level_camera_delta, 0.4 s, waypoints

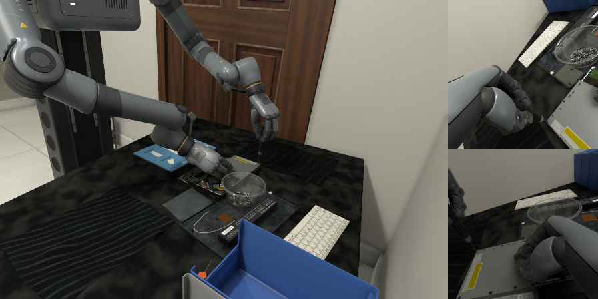R 40 427 751, 64 63 45, 58 -1 -82, 0, tips 17 38 122, 24 50 125, 6 44 71, -13 40 63. L 148 339 810, 6 100 2, -64 2 77, 7, tips 16 -34 123, 24 -57 124, 6 -59 124, -14 -43 56. Base. Camera 960, 3 44 90, 100 -7 0

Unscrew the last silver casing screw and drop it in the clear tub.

R500502499500500500500t499501500i500502500m500500501r500500500 L501501497502398498493t505465483i499519492m500520488r500500500 B500500500
